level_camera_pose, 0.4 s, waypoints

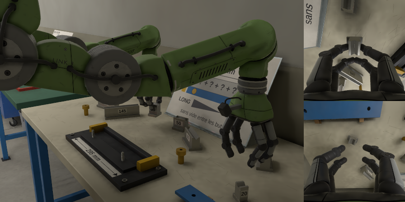R 211 326 640, 0 100 0, -56 0 83, 42, tips 18 -29 146, 18 28 147, -18 28 147, -18 -28 147. L -10 361 1126, 0 100 1, -53 1 -85, 20, tips 18 17 146, 18 -18 146, -18 -4 141, -18 6 141. Base. Camera 441, 0 29 96, 100 1 0
R553581410500600500444500583042t500500500i500500500m500500500r500500500 L498590531500600501447501415020t500500500i500500500m500500500r500500500 B500500500

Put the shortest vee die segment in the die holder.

L495582513500600500439500421005t500477489i500533483m500518490r500482490
